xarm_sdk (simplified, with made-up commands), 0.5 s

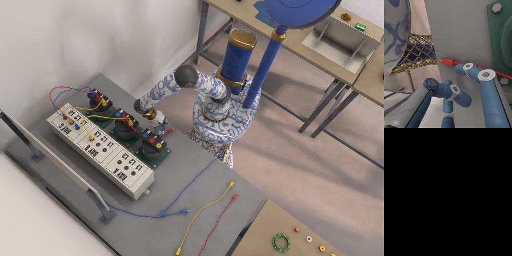R 253 -210 53, -25 41 -88, 46 -75 -48, 33, tips 0 28 103, 19 12 146, -20 12 147. Base. Camera 963 143 1488, -47 -13 -87, -42 91 8
arm.set_servo_cartesian([253.1, -210.2, 53.1, -151.5, 0.1, 31.4])
arm.set_gripper_position(199)
arm.move_thumb(0.0, 28.2, 102.6)
arm.move_index(19.3, 11.9, 146.3)
arm.move_middle(-19.9, 11.6, 146.8)
base.move(0.0, 0.0, 0.0)

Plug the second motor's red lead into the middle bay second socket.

arm.set_servo_cartesian([259.3, -203.3, 54.8, -154.1, 0.0, 47.3])
arm.move_thumb(0.0, 28.2, 102.5)
arm.move_index(19.2, 11.9, 146.4)
arm.move_middle(-20.4, 11.4, 146.7)
base.move(0.0, 0.2, 0.0)
